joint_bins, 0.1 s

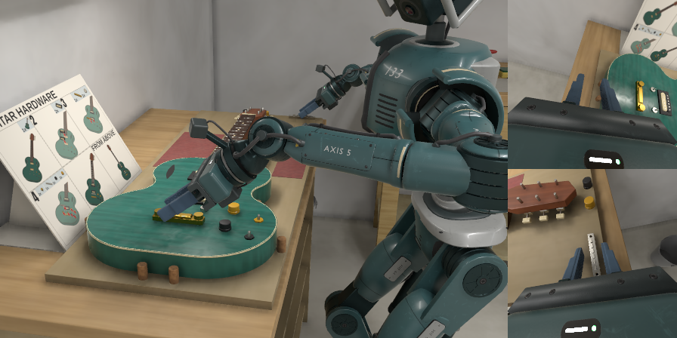R joints 101 138 -114 105 -72 33 -40, 237 -638 40, 76 -12 -64, -16 -99 -1, 33. L joints 126 81 -124 113 70 -42 -147, 541 377 198, 79 -12 -61, -15 -99 0, 31. Torso joints 382. Base. Camera 410 1197 616, 0 -92 -39, -100 0 1

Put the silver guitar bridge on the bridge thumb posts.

128 128 128 128 128 128 128 77 128 128 128 128 128 128 128 71 128 128 128 128
